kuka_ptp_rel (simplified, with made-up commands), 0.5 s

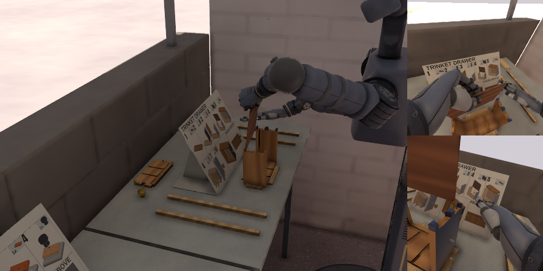R joints 1 38 -22 122 25 -43 41, 495 -140 112, 27 47 -84, 94 6 34, 28, tips 55 104 74, 26 141 100, 4 154 102, -18 144 97, -40 122 85. L joints -56 140 56 125 55 -35 121, 492 25 307, -2 -58 -81, -100 0 2, 1, tips 14 -36 124, 22 -52 125, 5 -52 124, -10 -43 56, -21 -37 55. Torso joints 778. Base. Camera 83 1505 946, 34 -83 -45, -93 -37 -3

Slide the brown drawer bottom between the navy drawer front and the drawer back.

R: PTP_REL {A1 -0.15, A2 0.05, A3 0.07, A4 0.15, A5 -0.06, A6 0.03, A7 0.04}
R: GRIP(28.5)
L: PTP_REL {A1 0.65, A2 0.01, A3 -0.85, A4 -0.84, A5 2.91, A6 1.99, A7 -2.26}
L: GRIP(0.0)
